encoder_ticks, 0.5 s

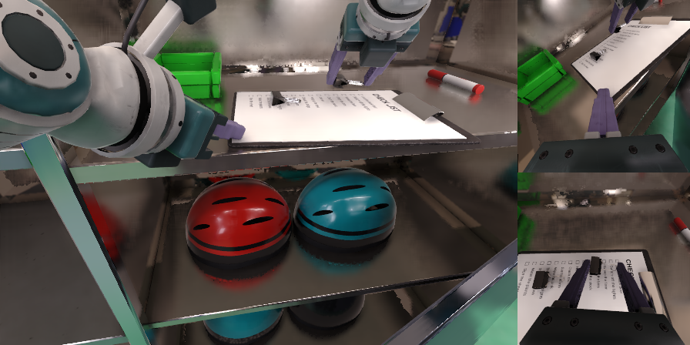R joints 85 101 -104 121 31 -72 -84, 294 -532 888, 38 -64 -67, -86 -51 0, 51. L joints 55 -20 -74 51 69 -29 139, 351 -296 863, 19 -86 -47, -96 -7 -26, 0. Torso joints 491. Head -54 33. Camera 152 -73 996, 49 -68 -55, -81 -58 0
3015,3192,869,3421,2399,1229,1096,51,2677,1822,1205,2626,2828,1715,3628,0,491,1430,2426

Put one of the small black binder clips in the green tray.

3055,2928,974,3142,2557,1232,950,20,2677,1821,1201,2622,2822,1711,3634,0,491,1431,2426
